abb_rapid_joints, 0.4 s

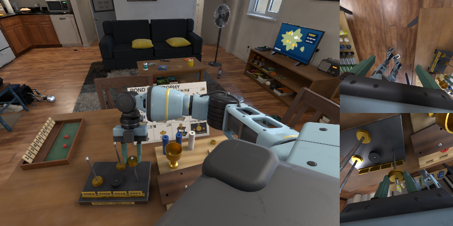R joints 84 43 -73 80 100 -93 80, 484 -240 925, -32 31 -90, -70 -71 0, 38. L joints 140 62 -87 130 -57 104 -67, 297 261 1200, 0 1 -100, 64 -77 -1, 110. Torso joints 479. Base. Head -46 37. Camera 123 -62 1414, 56 -57 -60, -72 -70 0
T_ROB_R: MoveAbsJ [84.4,42.8,-73.3,79.9,99.8,-93.3,80.3], vmax, fine, tool0;
T_ROB_R: g_MoveTo 37.8;
T_ROB_L: MoveAbsJ [139.6,62.3,-87.2,130.5,-56.9,104.1,-67.5], vmax, fine, tool0;
T_ROB_L: g_MoveTo 110.0;
Set_torso [478.5];
Set_base [0.0,0.0,0.0];
Set_head [-45.8,36.7];

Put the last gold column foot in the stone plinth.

T_ROB_R: MoveAbsJ [79.3,40.0,-76.3,73.6,97.0,-86.8,74.7], vmax, fine, tool0;
T_ROB_R: g_MoveTo 28.2;
T_ROB_L: MoveAbsJ [139.5,62.3,-87.2,130.5,-57.0,104.1,-67.5], vmax, fine, tool0;
Set_base [0.1,0.0,0.0];
